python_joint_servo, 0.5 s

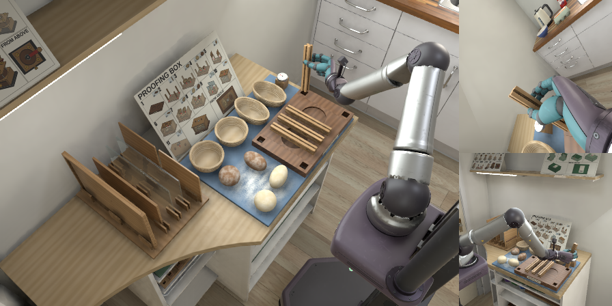R joints 62 60 27 96 -10 -44 73, 612 -396 187, 98 9 -19, 5 -98 -19, 19, tips 15 30 124, 24 64 125, 7 64 125, -10 42 56, -22 42 51. Torso joints 812. Base. Camera 37 675 1283, 39 -42 -82, -74 -67 -1
arm.servo_j([1.084, 1.052, 0.479, 1.682, -0.182, -0.769, 1.269])
arm.gripper.move(0.019)
arm.move_thumb(0.015, 0.030, 0.124)
arm.move_index(0.024, 0.064, 0.125)
arm.move_middle(0.007, 0.064, 0.125)
arm.move_ring(-0.010, 0.042, 0.056)
arm.move_little(-0.022, 0.042, 0.051)
torso.move(0.812)
base.move(0.000, 0.000, 0.000)

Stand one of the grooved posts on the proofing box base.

arm.servo_j([1.093, 1.077, 0.482, 1.669, -0.215, -0.780, 1.281])
arm.gripper.move(0.004)
arm.move_thumb(0.017, 0.045, 0.120)
arm.move_index(0.023, 0.056, 0.123)
arm.move_middle(0.006, 0.057, 0.122)
arm.move_ring(-0.011, 0.043, 0.056)
